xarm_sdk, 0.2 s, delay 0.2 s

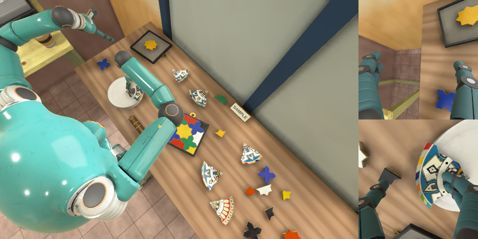R 451 88 869, 5 -5 -100, -65 76 -7, 99, tips 0 -63 146, 12 49 146, -12 57 147. L 542 433 993, 61 24 -76, -13 -91 -40, 126, tips 0 75 145, 12 -74 147, -12 -74 147. Base. Camera 263 -365 1636, 23 23 -94, 66 -75 -3
right.set_servo_cartesian([451.0, 87.6, 868.9, -176.0, 0.5, -139.2])
right.set_gripper_position(669)
right.move_thumb(0.0, -63.1, 145.5)
right.move_index(11.5, 49.4, 146.2)
right.move_middle(-11.5, 56.9, 146.7)
left.set_servo_cartesian([541.7, 433.0, 993.2, -152.4, -31.2, -23.5])
left.set_gripper_position(850)
left.move_thumb(0.0, 75.1, 145.5)
left.move_index(11.5, -74.1, 146.5)
left.move_middle(-11.5, -74.1, 146.5)
base.move(0.0, 0.0, 0.0)

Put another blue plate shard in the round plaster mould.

right.set_servo_cartesian([453.2, 78.5, 892.3, -175.5, 1.5, -140.2])
right.set_gripper_position(712)
right.move_thumb(0.0, -62.1, 145.5)
right.move_index(11.5, 60.4, 146.2)
right.move_middle(-11.5, 61.0, 146.6)
left.set_servo_cartesian([542.0, 432.9, 992.8, -152.4, -31.2, -23.5])
base.move(-0.1, 0.0, 0.0)
